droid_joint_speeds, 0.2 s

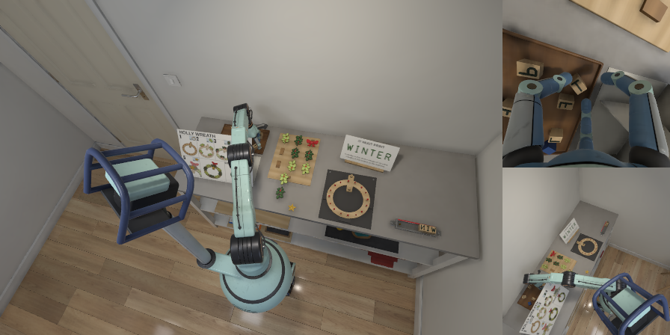R joints -19 66 45 -9 77 -147, 611 183 904, -14 -18 -97, -98 19 11, 51, tips 0 -33 147, 29 17 147, -29 17 147. Torso joints 316. Base. Camera -186 -265 2266, 41 28 -87, 28 -95 -17

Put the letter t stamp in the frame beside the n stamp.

[0.00, 0.10, -0.03, -0.01, -0.05, 0.04, 0.64, 0.000, 0.000, 0.000, 0.000, 0.000, 0.000, 0.000, 0.000, 0.000, 0.000, 0.000, 0.000, 0.00]
